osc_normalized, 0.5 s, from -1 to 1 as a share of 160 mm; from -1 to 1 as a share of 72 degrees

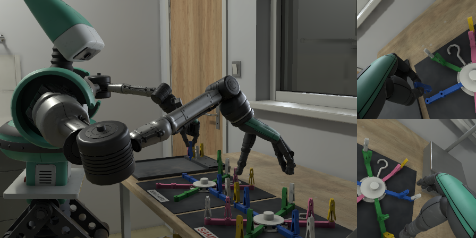R 524 -285 187, 0 0 -100, 100 0 0, 96, tips 15 -12 123, 21 106 124, 4 106 125, -13 107 122, -28 104 102. L 443 292 148, 2 2 -100, -95 -31 -3, 0, tips 15 -36 124, 16 -56 125, 7 -45 62, -10 -42 56, -22 -42 51. Base. Camera 187 -1243 441, 14 98 -13, 99 -14 -2

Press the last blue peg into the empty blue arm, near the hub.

[0.000, 0.000, 0.000, 0.000, 0.000, 0.000, -1.00, 0.000, 0.000, 0.000, 0.000, 0.000, 0.000, 0.000, 0.000, 0.000, 0.000, 0.000, 0.000, 0.000, 0.000, 0.000, -0.006, -0.024, -0.277, 0.000, 0.000, 0.000, 1.00, 0.006, 0.000, 0.004, 0.000, 0.000, 0.000, 0.000, 0.000, 0.000, 0.000, 0.000, 0.000, 0.000, 0.000, 0.000, 0.000, 0.000, 0.000]
